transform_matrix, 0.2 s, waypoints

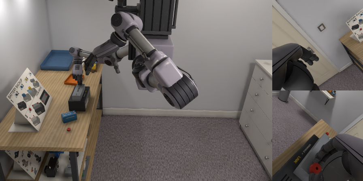R 488 -489 152, 1 1 -100, -11 99 1, 17, tips 16 32 124, 22 65 126, 5 63 126, -12 43 56, -28 40 51. L 220 311 642, 0 0 -100, -100 0 0, 96, tips 15 12 123, 26 -105 124, 5 -106 125, -16 -106 122, -40 -102 103. Base. Camera 111 1267 1099, -2 -87 -50, -100 1 4
right matrix: -0.994 -0.108 0.013 0.488 -0.107 0.994 0.010 -0.489 -0.014 0.009 -1.000 0.152; gripper: 0.017; thumb: 0.016 0.032 0.124; index: 0.022 0.065 0.126; middle: 0.005 0.063 0.126; ring: -0.012 0.043 0.056; little: -0.028 0.040 0.051
left matrix: 0.000 -1.000 0.000 0.220 -1.000 0.000 0.002 0.311 -0.002 0.000 -1.000 0.642; gripper: 0.096; thumb: 0.015 0.012 0.123; index: 0.026 -0.105 0.124; middle: 0.005 -0.106 0.125; ring: -0.016 -0.106 0.122; little: -0.040 -0.102 0.103
base: 0.000 0.000 0.000

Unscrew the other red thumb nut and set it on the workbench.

right matrix: -0.994 -0.109 0.002 0.487 -0.109 0.994 0.005 -0.489 -0.002 0.004 -1.000 0.152; gripper: 0.019; thumb: 0.016 0.031 0.124; index: 0.022 0.066 0.126; ring: -0.012 0.043 0.055; little: -0.027 0.040 0.051
left matrix: 0.000 -1.000 0.000 0.220 -1.000 0.000 0.001 0.311 -0.001 0.000 -1.000 0.642
